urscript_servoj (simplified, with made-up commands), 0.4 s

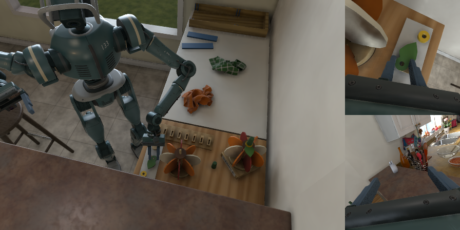R joints 50 127 -24 143 50 -25 -91, 399 -333 1367, 99 7 -9, 6 -99 -15, 110. L joints 54 36 -91 100 -151 46 49, 484 67 832, 49 -33 -81, -56 -83 1, 30. Torso joints 470. Base. Camera 1001 -129 1967, -50 30 -81, 52 85 0
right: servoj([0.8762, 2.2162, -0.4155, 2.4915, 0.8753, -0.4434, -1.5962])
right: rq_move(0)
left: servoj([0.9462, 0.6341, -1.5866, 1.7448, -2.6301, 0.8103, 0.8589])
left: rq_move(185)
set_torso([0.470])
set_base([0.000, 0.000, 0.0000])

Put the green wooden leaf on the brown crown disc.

left: servoj([0.9749, 0.6579, -1.5671, 1.8261, -2.6010, 0.8761, 0.8610])
left: rq_move(254)
set_base([0.000, 0.000, 0.0003])
